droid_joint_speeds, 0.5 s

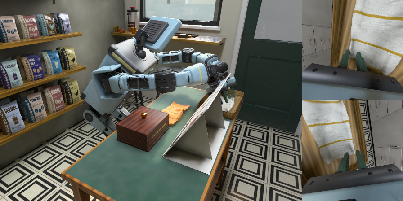R joints 139 15 -99 76 -103 68 -17, 700 -37 75, 52 10 -85, 85 -16 50, 22. L joints 135 25 -102 67 84 -60 -55, 753 169 27, 49 -9 -87, -85 16 -49, 22. Torso joints 250. Base. Camera 656 -1200 606, -30 85 -44, 94 33 1

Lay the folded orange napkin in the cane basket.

[0.29, 0.06, 0.27, 0.06, 0.21, 0.42, -0.09, 0.64, 0.19, -0.01, 0.01, 0.22, 0.14, -0.26, 0.15, 0.62, 0.000, 0.000, 0.000, 0.000]
